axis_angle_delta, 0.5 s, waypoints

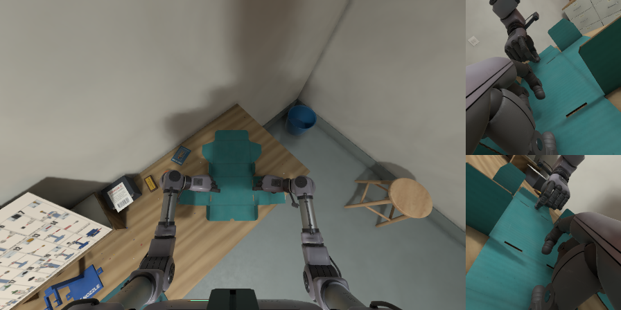R 356 -136 14, 6 36 -93, 14 92 36, 26, tips 14 19 109, 24 76 109, 5 44 74, -11 40 66, -27 37 60. L 351 104 13, 0 -36 -93, 1 93 -36, 28, tips 15 -17 108, 24 -76 109, 5 -44 74, -11 -40 66, -27 -37 60. Base. Head 0 69. Camera 216 0 851, 36 0 -93, 0 -100 0

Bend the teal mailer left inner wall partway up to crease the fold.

right position: -0.2 -0.5 -0.6; rotation: 0.75 0.07 0.66 0.8; gripper: 3.6; thumb: -0.1 -1.2 -0.1; index: 0.0 0.0 0.0; middle: 0.0 0.0 0.0; ring: 0.0 0.0 0.1; little: 0.0 0.0 0.1
left position: -0.2 3.5 3.4; rotation: 0.96 -0.26 0.08 0.5; gripper: 2.8; thumb: 0.0 0.1 0.0; index: 0.0 0.0 0.0; middle: 0.0 0.0 0.0; ring: 0.0 0.0 0.0; little: 0.0 0.0 0.0
base: 0.0 0.0 0.0
head: -0.1 0.0
